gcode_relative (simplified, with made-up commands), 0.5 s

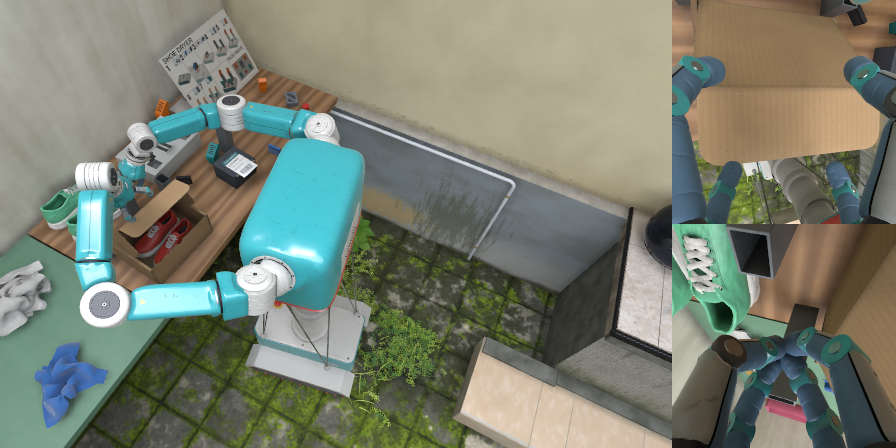R 635 -5 174, 34 42 -84, -64 76 13, 0, tips 0 -7 122, 10 0 123, 0 4 123, -10 0 123. L 486 118 346, 20 -35 -91, 52 -75 41, 99, tips 0 57 123, 56 0 123, 0 -56 123, -56 0 123. Base. Camera -215 656 1314, 11 -54 -83, -96 -27 5

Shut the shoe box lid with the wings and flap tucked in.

T2 G91 G1 X-1.2 Y-52.7 Z3.7 A15.3 B-7.5 C1.9 S99.5
